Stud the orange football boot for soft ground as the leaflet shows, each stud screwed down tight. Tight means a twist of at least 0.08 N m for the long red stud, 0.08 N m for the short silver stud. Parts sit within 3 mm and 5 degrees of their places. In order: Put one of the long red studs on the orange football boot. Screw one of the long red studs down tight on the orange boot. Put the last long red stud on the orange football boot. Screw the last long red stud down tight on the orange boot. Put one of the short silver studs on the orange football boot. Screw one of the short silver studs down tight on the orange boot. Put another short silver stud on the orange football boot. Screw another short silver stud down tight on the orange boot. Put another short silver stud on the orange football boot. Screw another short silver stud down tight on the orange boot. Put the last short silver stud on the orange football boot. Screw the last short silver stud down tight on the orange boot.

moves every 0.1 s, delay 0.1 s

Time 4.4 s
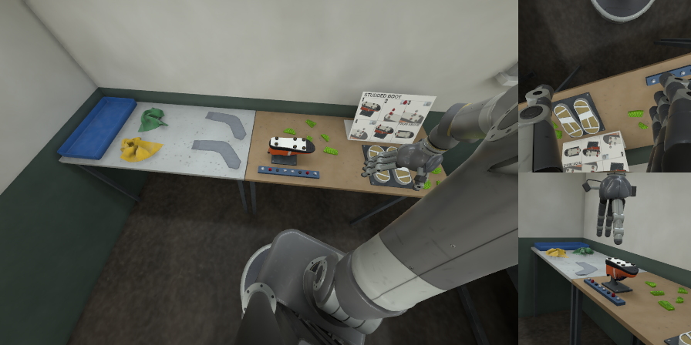C561 R629648330500600500411500545152t500408676i530590678m500590678r470590678e569526271

hold
Ri500503499r500503499
Ri500513494r500513494
Ri500520490r500520490
Ri500528482r500528482
Ri500522485r500522485
Ri500515489r500515489
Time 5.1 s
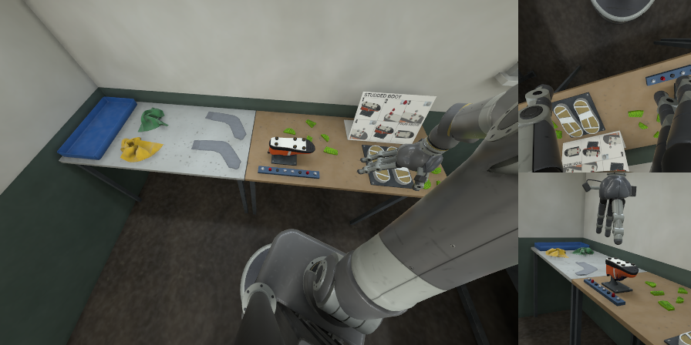C561 R629648330500600500411500545152t500407676i530617663m500590678r470617663e569526271

Ri500507494r500507494
hold
Rt500501500m500499500
R492501503501500500500t500509500m500491500
R480502508502499499500t500512500m500488500
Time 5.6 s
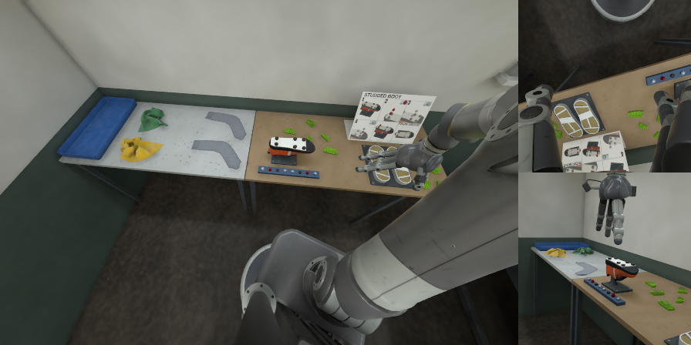C561 R627648330500600501411500545152t500410676i530620661m500587679r470620661e568525271

R466503514502498498500t500511500m500489500
R454503519503498498500t500509499m500490499
R448504522503498499500t500508499m500490499
R446504523503498499500t500507500m500489500
R446505523503498499500t500506500m500489500
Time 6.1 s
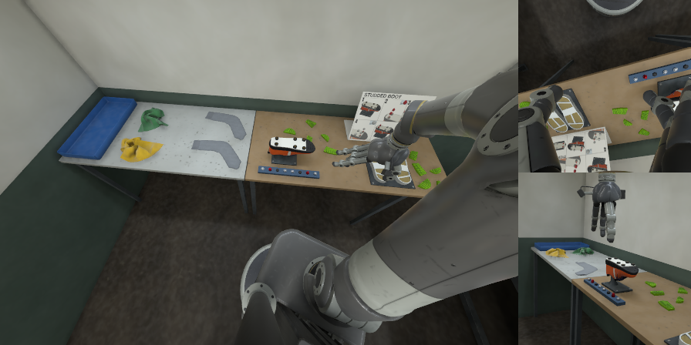C561 R603650341503600506409501542121t500425676i530620661m500569678r470620661e561523267

R445505523503498499500t500507500m500495500
R445505523503497499500t500508500m500495500
R446505522503497499500t500508500
R446505522503498500500t500500501i500504496m500493500r500504496
R445505523504498500500t500510501i500501499m500476499r500501499
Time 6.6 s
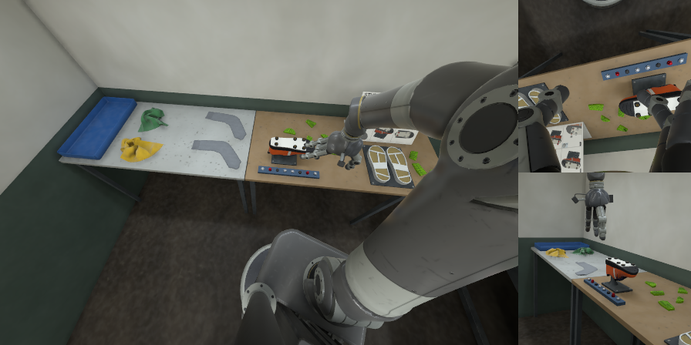C561 R572653354505599511408501538104t500433676i530620661m500561678r470620661e554523270

R445505523504497499500t500503499i500505496m500500499r500505496
R446505523503497499500t500504499m500506500
R446504523503497500500i500505496r500505496
R446505523504498500500i500504496r500504496e481507516
R445505523504498500500i500502498r500502498
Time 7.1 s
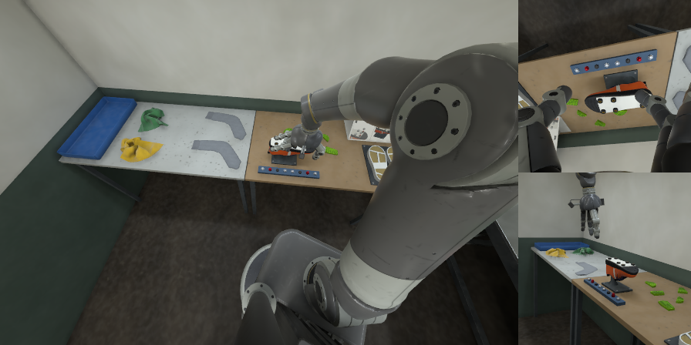C561 R541656367507598517406500534100t500437676i530623658m500560678r470623658e545526278

R445504522504497499500
R451504521503497499500
R459504517503498500500
R473503511503499500500
R489500504
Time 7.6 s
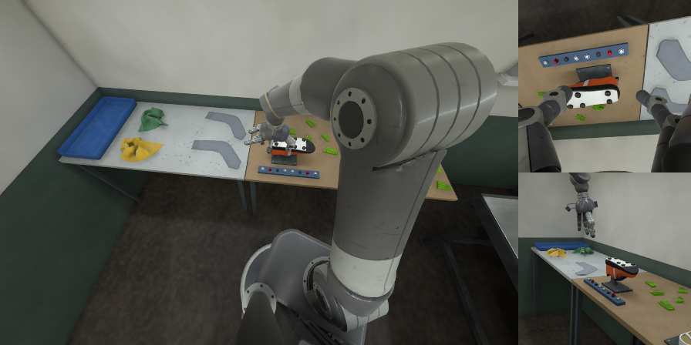C561 R517658377508597522405501531099t500438676i530624657m500560678r470624657e536531286

R499499500
hold
hold
hold
R501513500498492501500t500505500m500495500
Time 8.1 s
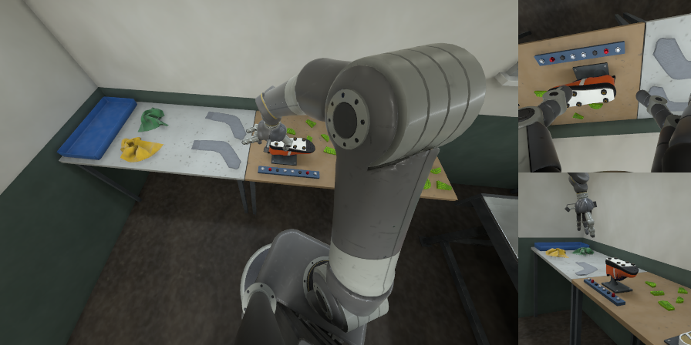C561 R517658377507597523405500531099t500438676i530624657m500560678r470624657e536531286

R501527500496484501500t500512500m500488500
R502542502494476501500m500488500
R501553502492469500500m500488496
R501560501491465500500t500505500m500488489
R501562501491464499500t500507494m500487484
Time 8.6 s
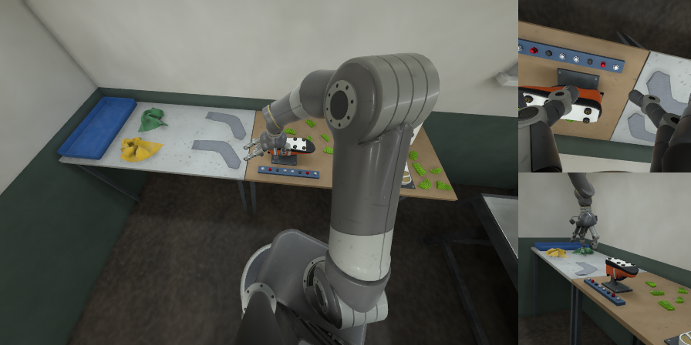C561 R517682377499599511402501481071t500449676i530624657m500543674r470624657e542543305

R501562502492466498500t500511488m500488486e507544544
R500562504493471497500t500512484m500489492e500547540
R501558510496483498500t500512486m500490497e497546534
R502550516t500509491m500494499
R502537516t500506496m500496500
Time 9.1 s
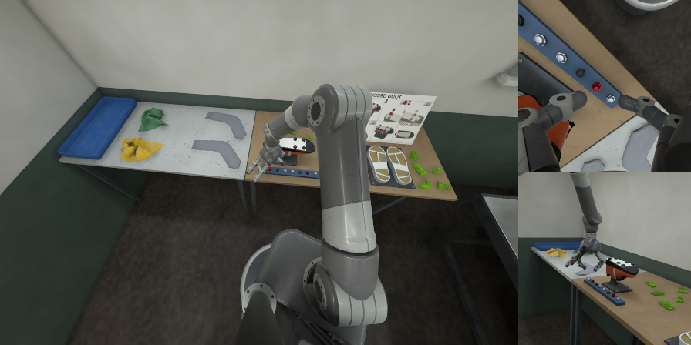C561 R517715381500600499419500442038t500466659i530624657m500527660r470624657e543569325

R502524513t500504499m500498500
R501511507t500503501
R501502502501500500500t500504501
Rt500497503
R500499500t500503501
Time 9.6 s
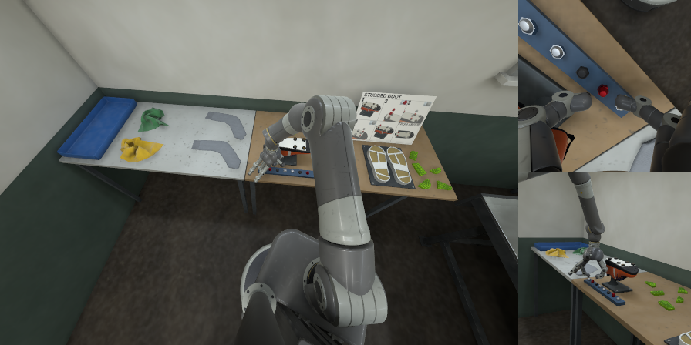C561 R518722385500600500419500442031t500470658i530624657m500525660r470624657e542575329

R500501500
R500508500
R501515500
R501515501
R500512500
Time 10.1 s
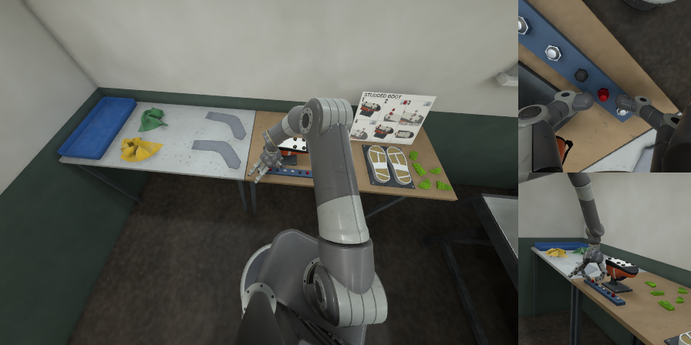C561 R518727385500600500418500442029t500473658i530624657m500525660r470624657e542579330

R500509499
R500508499
R500505500
Rt500499500
Rt500501500i500498502m500497500r500498502
Rt500503499i500493506m500494498r500493506
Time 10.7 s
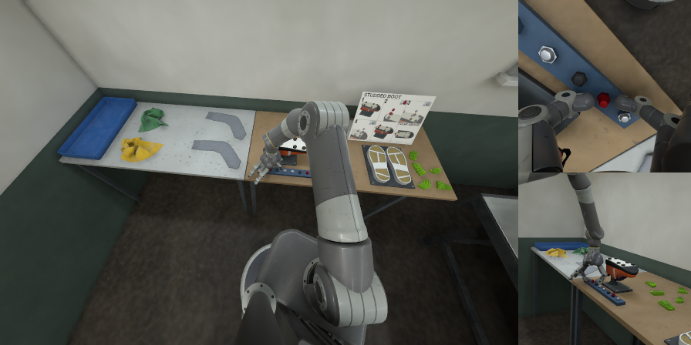C561 R518729385500600500418500442028t500473657i530624657m500524659r470624657e541581332

Rt500506498m500489496
Rt500512495i500492506m500482491r500492506
Rt500516493i500492506m500476487r500492506
Rt500514494i500492506r500492506
Rt500515494i500492505m500478488r500492505
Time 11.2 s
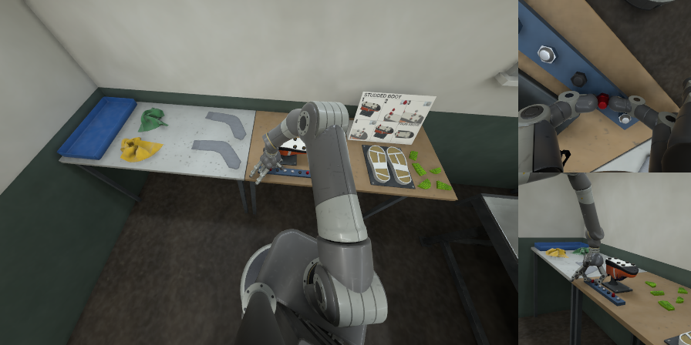C561 R518729385501600500418501442014t500479655i530614666m500516656r470614666e541581331

Rt500516493i500492505m500476486r500492505
Rt500516493i500492505r500492505
Rt500516493i500492505m500475485r500492505
hold
R499500499
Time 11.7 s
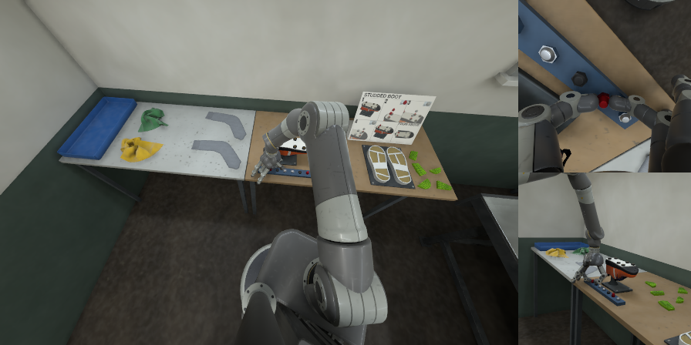C561 R518729386500600500418501442013t500480656i530602673m500516658r470602673e541581331

R499496499
R500489499i500499500m500474483
R500480498
R500471492t500516491i500499500m500474482r500499500
R501463488i500497501
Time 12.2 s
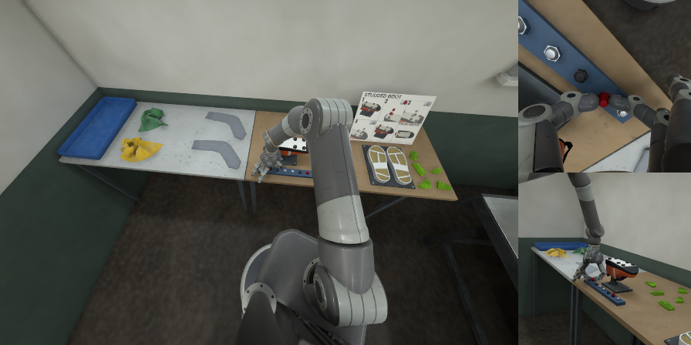C561 R518723384500600500418500442012t500480657i530599675m500516659r470600675e543573328

R502454489
R503447494i500496501r500497501
R505444499499499500500
R506446506499498500500
R507454520499497500500r500498501e506486489
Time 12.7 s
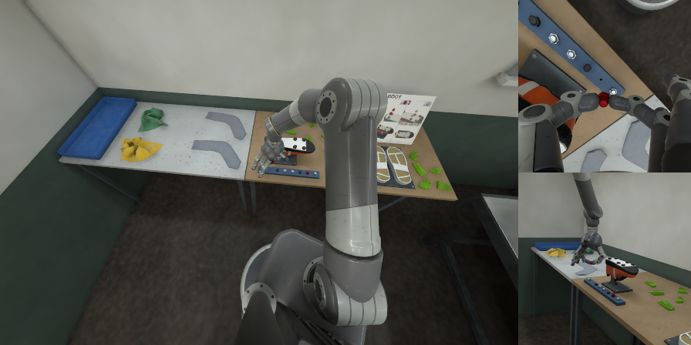C561 R520695381500600501419501441012t500480657i530594676m500516659r470596676e548554316

R510466535499496500500
R510484548499496500500
R511499554499496500500
R510504550500496500500
R509503542501497500500
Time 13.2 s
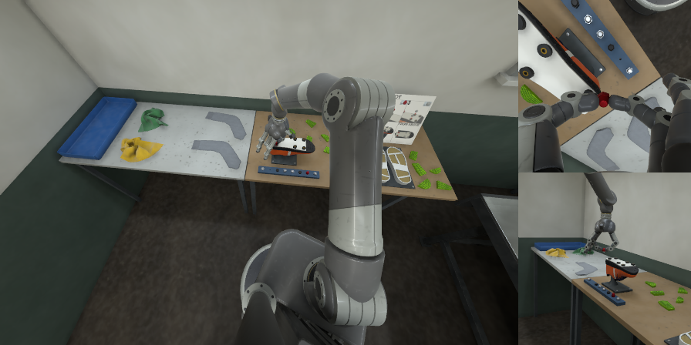C561 R525684403500600499424499435012t500480657i530594676m500516659r470595676e550565324

R507501531501498500500
R504501521
R502501511501499500500
hold
R501500500
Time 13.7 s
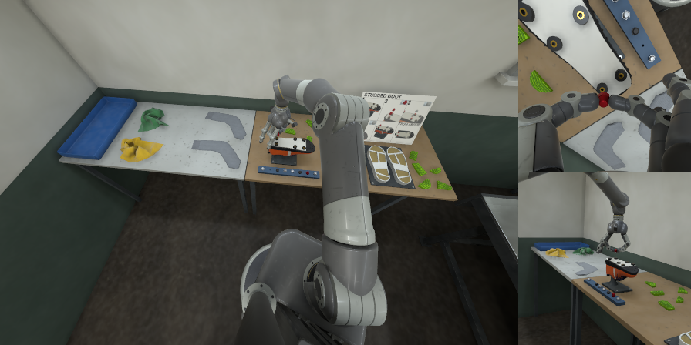C561 R527685416500600499426499433012t500481657i530594676m500516659r470595676e549575329

hold
hold
hold
R500506500
R500512501
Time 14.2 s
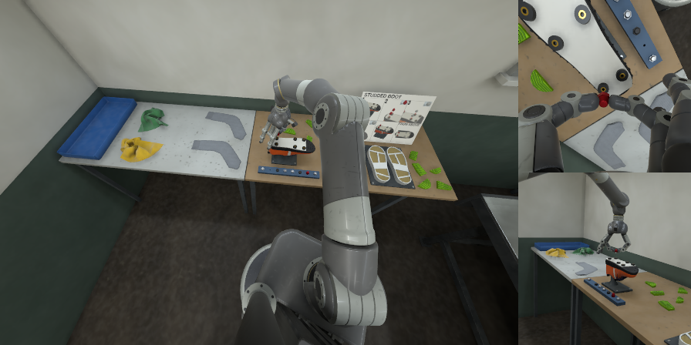C561 R527685416500600500426500433012t500481657i530594676m500516659r470595676e549575329

R500514501m500474481
R500510500
R500507500
R499505502
R498504502
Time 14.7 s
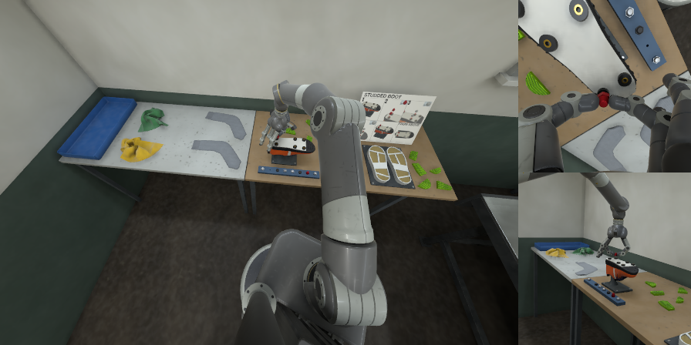C561 R527691417500600500426500433012t500481657i530594676m500516659r470595676e549579331

R498503502
R499503501
R499503501t500517491m500473481
hold
hold
R499502501t500509496m500485492
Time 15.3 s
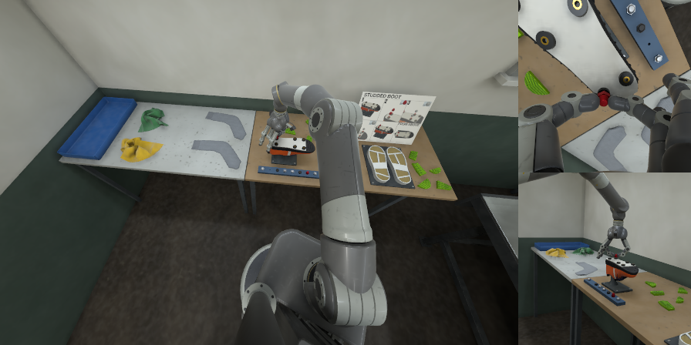C560 R526692418500600500426500433010t500481657i530594676m500515658r470595676e548579332

R499501501t500500499m500499500
R499500501t500498500m500501500
Rt500497500m500503500
R499498501t500495500m500504500
R500494500t500492500i500509496m500509500r500509496
R501492499t500485501i500519490m500517501r500517491
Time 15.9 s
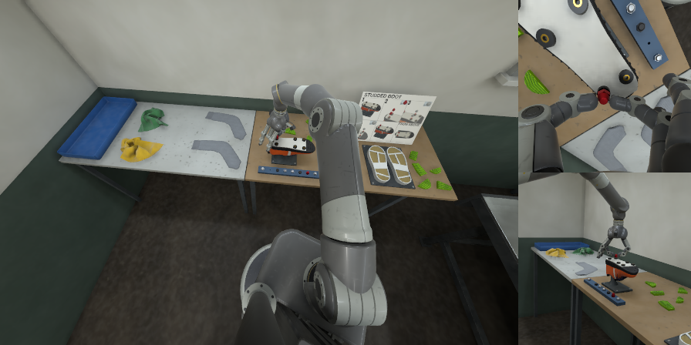C561 R526690418500600500426500433019t500477657i530596675m500519659r470596676e548579331

R501494499t500484507i500518490m500523513r500519489
R501497499t500482514i500516490m500516513r500515490
Rt500488512i500513491m500512511r500512491
Ri500511492r500510491
R500499500i500507494m500503502r500508493
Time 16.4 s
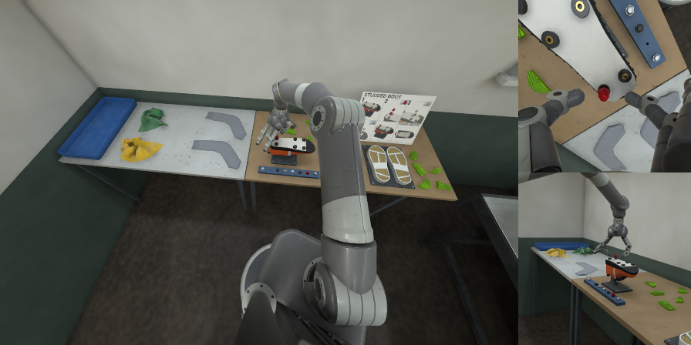C561 R527689417500600500426500433063t500456670i530622660m500543673r470620661e549578330

Rt500498502
Rt500500499i500502498
Rt500501499i500504497
Rt500501499
Rt500503504m500496502r500502498
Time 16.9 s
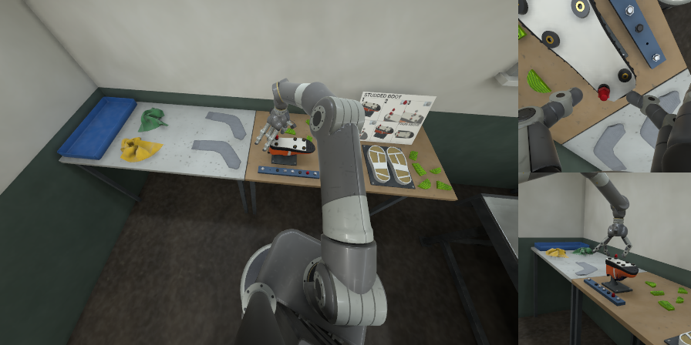C561 R526689417500600500426500433065t500455671i530624657m500544673r470624657e549578330

Ri500502498
Rt500505503
Rt500507502m500496502
Rt500509501m500496501
Rt500509501m500495501
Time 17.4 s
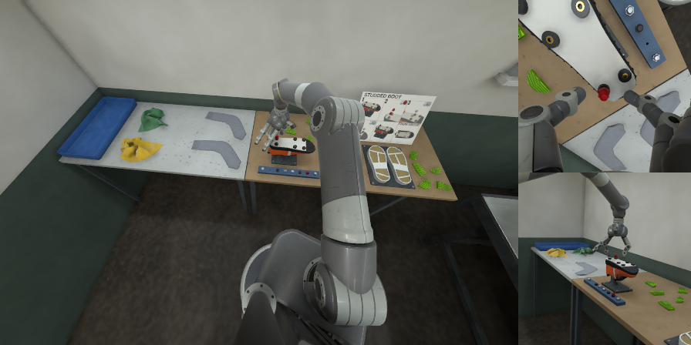C561 R526689417500600500426500433054t500461675i530626656m500539676r470626655e549578330

Rt500510500m500494500
Rt500510499m500494500
Rt500511499m500494500
Rt500511499m500494500
Rt500510499m500494500
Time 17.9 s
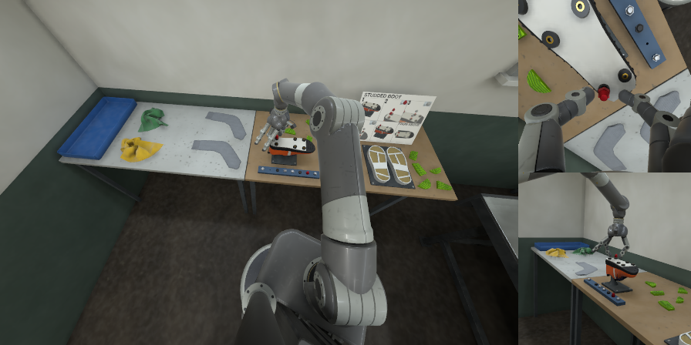C561 R526689417500600500426500433031t500476675i530626656m500530676r470626655e549578330

Rt500510499m500494500
Rt500510498m500494499
Rt500509499m500493499
Rt500509499m500493499
R498500498500503500500t500509499m500494499
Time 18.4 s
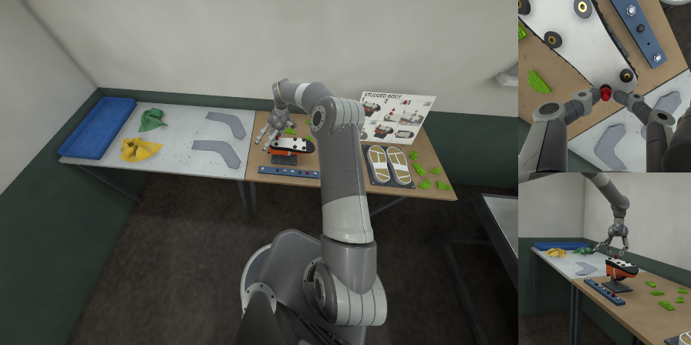C561 R527688418500600500426500433015t500483675i530626656m500521675r470626655e549578330

R498500498500522500500t500510498m500494499
R498501498499541500500m500493499
R497501498499550500500
R496501498500553500500t500509497
R496501499500553500500m500493498
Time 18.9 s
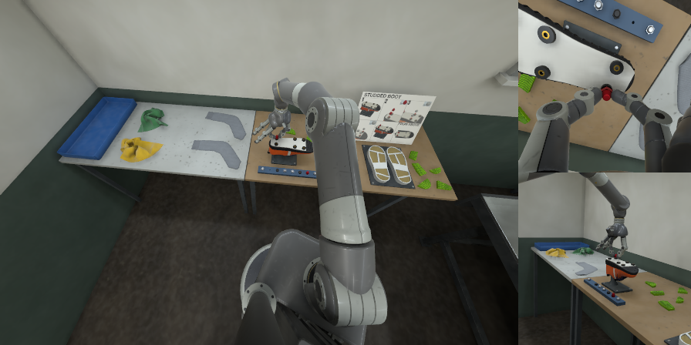C561 R527688418501600500400501499013t500484676i530626656m500520676r470626655e544577330

R496501499500553501500
R497502500500553501500
R497502501500553500500
R497501501500552500500e482501498
R497501501501552500500
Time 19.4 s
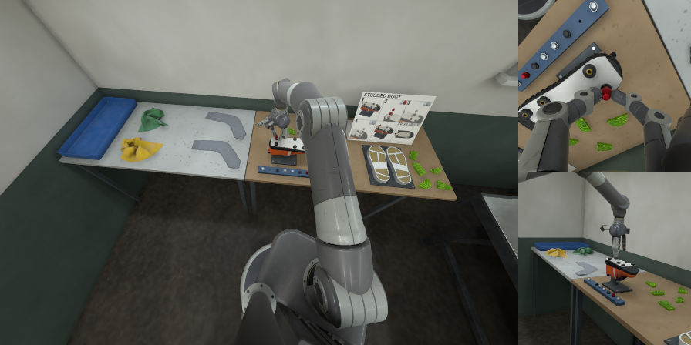C561 R527688417500600499447501585013t500484677i530626656m500520676r470626655e537577329

R497502502501553500500
R498501502500553500500
R499501503500553500500
R499502503501553500500
R500501502501552500500
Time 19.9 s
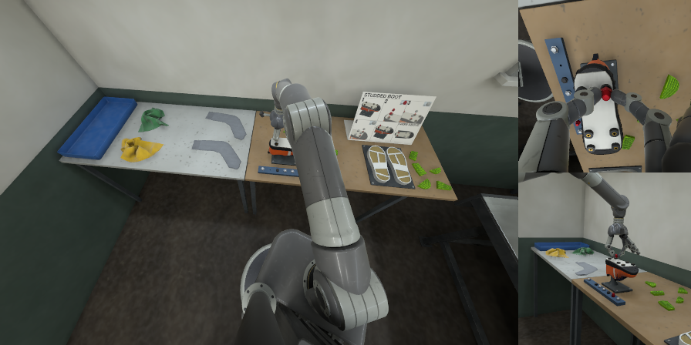C560 R527689417500600499545501589013t500484677i530626656m500520676r470626655e529578328

R500501502501552500500
R501502502500553500500
R501501502500553500500
R502502501500553499500
R502502501500553499500
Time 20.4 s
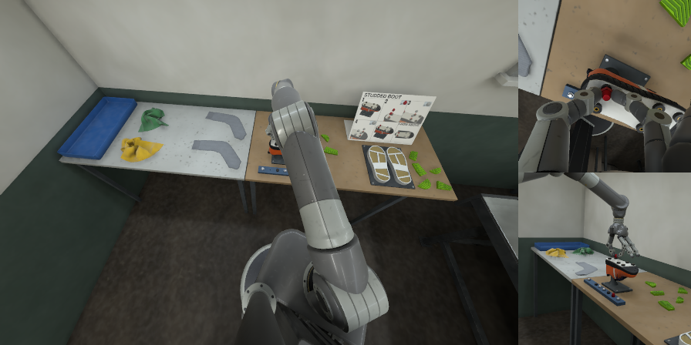C561 R526689417500600499600500508013t500484677i530626656m500520676r470626655e522580327

R502501500501553499500
R503502500500553500500e483510496
R503502499500553500500
R502502499500553499500
R502502498500553499500
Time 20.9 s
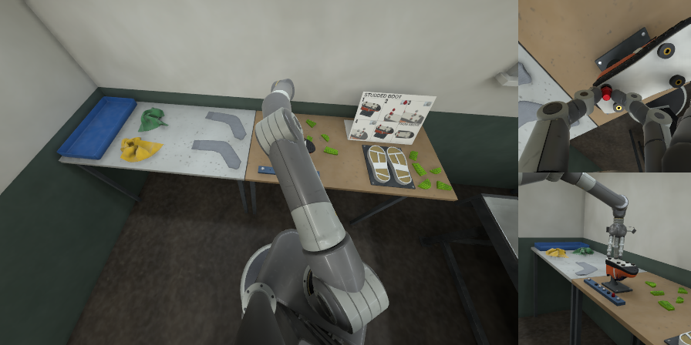C561 R526688418500600500559500419013t500484677i530626656m500520676r470626655e513585325

R502501498500551500500
R501502497499533500500
R501502497
hold
R501502497500500500500
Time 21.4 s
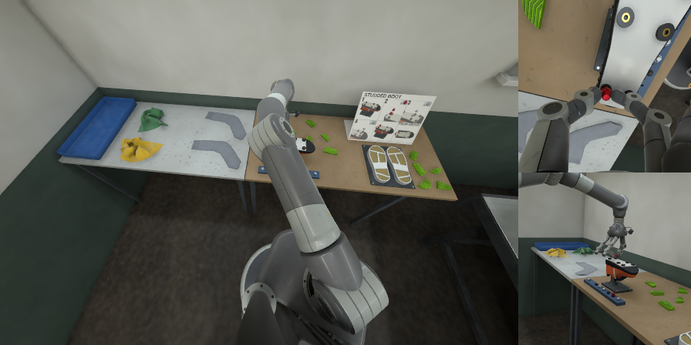C561 R527688418500600500514500401013t500484677i530626656m500520676r470626655e510588325

hold
hold
Rt500494500m500505500
Rt500495498m500504499
Rt500495498
R500501499t500495498m500505500
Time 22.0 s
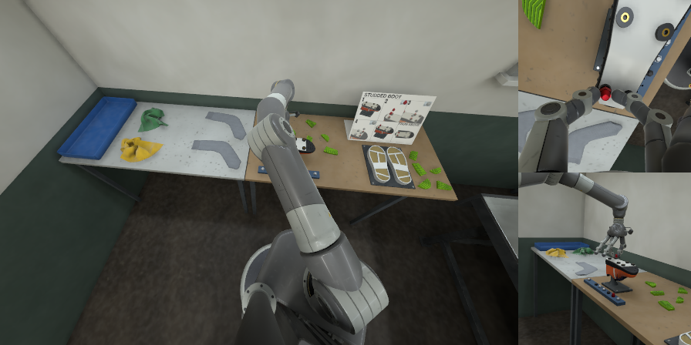C561 R527689417500600500513500401020t500479676i530626656m500522676r470626655e510588325

Rt500494498m500503500
Rt500491500m500502501
Rt500495501m500500501
Rt500498502m500499502
Rt500501501
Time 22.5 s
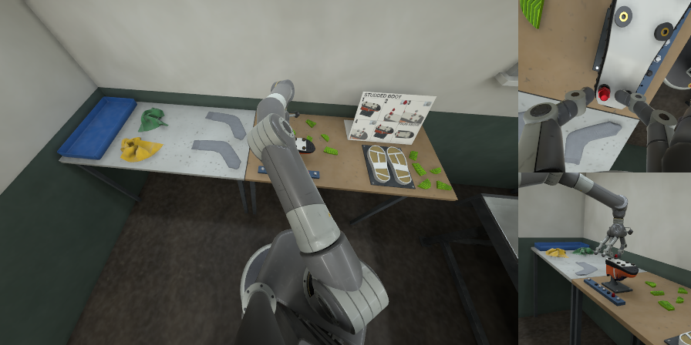C561 R527689417500600500513500401031t500471675i530626656m500526677r470626655e510588325

hold
hold
R500500500500478500500t500501500
R501500500500455500500
R501499500500448500500
R501499500500448500500
